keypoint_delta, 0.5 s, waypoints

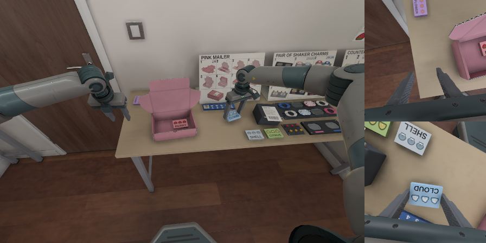R 291 608 594, 0 100 0, -92 0 -38, 82. L -297 513 479, -2 97 25, 100 1 5, 62. Base. Head -5 48. Camera 658, 0 75 67, 100 0 0

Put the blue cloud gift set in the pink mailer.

R459429494445501545555501456 L500500501500500498500500498 B500500500 E503500
